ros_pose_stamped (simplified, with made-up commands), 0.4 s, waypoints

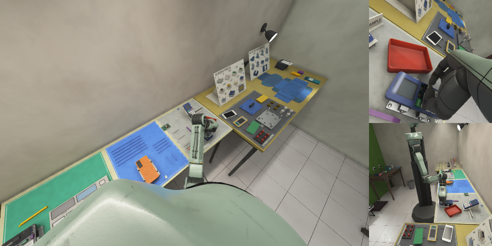R 597 255 47, -1 0 -100, 96 -29 -1, 2, tips 22 40 129, 25 69 131, 8 54 75, -14 51 68. Base. Head 40 52. Camera 88 49 805, 47 40 -78, 64 -76 0
pose: {position: {x: 0.5967, y: 0.2545, z: 0.0473}, orientation: {x: -0.804, y: -0.594, z: 0.001, w: 0.004}}
gripper: {position: 0.0023}
thumb: {thumb_x: 0.0224, thumb_y: 0.0405, thumb_z: 0.1286}
index: {index_x: 0.0248, index_y: 0.0695, index_z: 0.1310}
middle: {middle_x: 0.0081, middle_y: 0.0542, middle_z: 0.0755}
ring: {ring_x: -0.0135, ring_y: 0.0513, ring_z: 0.0676}
base: {forward: 0.0000, left: 0.0000, turn_left: 0.000}
head: {pan: 0.701, tilt: 0.901}

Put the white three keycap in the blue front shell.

pose: {position: {x: 0.5966, y: 0.2549, z: 0.0452}, orientation: {x: -0.791, y: -0.612, z: -0.024, w: 0.018}}
gripper: {position: 0.0000}
thumb: {thumb_x: 0.0231, thumb_y: 0.0447, thumb_z: 0.1263}
index: {index_x: 0.0255, index_y: 0.0647, index_z: 0.1287}
middle: {middle_x: 0.0079, middle_y: 0.0534, middle_z: 0.0761}
ring: {ring_x: -0.0135, ring_y: 0.0505, ring_z: 0.0681}
base: {forward: 0.0001, left: 0.0000, turn_left: -0.001}
